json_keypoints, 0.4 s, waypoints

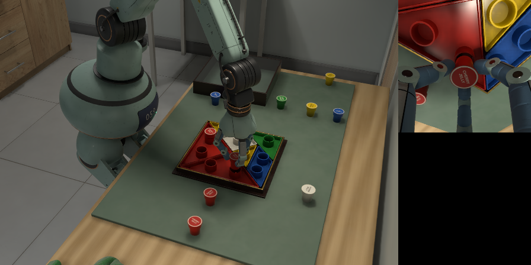R 423 -229 84, 0 0 -100, 100 10 0, 27, tips 0 -23 146, 18 11 146, -19 10 146. Base. Camera 675 -1141 857, -29 75 -59, 93 37 0
{"arm": {"points": [423.0, -229.3, 203.8, 399.9, -231.5, 83.7, 447.1, -226.9, 83.9], "thumb": [0.0, -22.5, 146.2], "index": [18.3, 10.8, 146.4], "middle": [-18.7, 10.4, 146.4]}, "base": [0.0, 0.0, 0.000]}

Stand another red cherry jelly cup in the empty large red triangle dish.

{"arm": {"points": [423.5, -228.8, 201.8, 407.1, -231.0, 81.8, 439.9, -227.5, 81.8], "thumb": [0.0, -17.7, 144.3], "index": [10.3, 6.0, 143.1], "middle": [-10.6, 6.5, 143.1]}, "base": [-0.7, -0.3, 0.000]}
